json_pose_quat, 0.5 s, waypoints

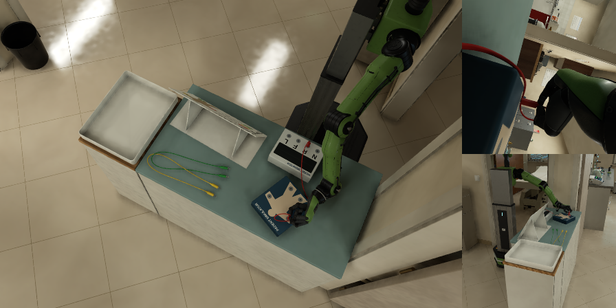R -40 -812 914, -82 -50 -28, 48 -87 15, 0, tips 15 38 105, 19 52 107, 6 44 64, -10 42 56. Base. Camera -117 -1302 2526, -14 36 -92, 90 44 3
{"arm": {"position": [-0.040, -0.812, 0.914], "rotation": [0.206, 0.784, 0.157, -0.564], "gripper": 0.000, "thumb": [0.015, 0.038, 0.105], "index": [0.019, 0.052, 0.107], "middle": [0.006, 0.044, 0.064], "ring": [-0.010, 0.042, 0.056]}, "base": [0.000, 0.000, 0.000]}

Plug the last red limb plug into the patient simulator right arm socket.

{"arm": {"position": [-0.041, -0.812, 0.909], "rotation": [0.203, 0.786, 0.162, -0.561], "thumb": [0.019, 0.048, 0.100], "index": [0.021, 0.044, 0.102], "middle": [0.006, 0.044, 0.066], "ring": [-0.010, 0.042, 0.058]}}
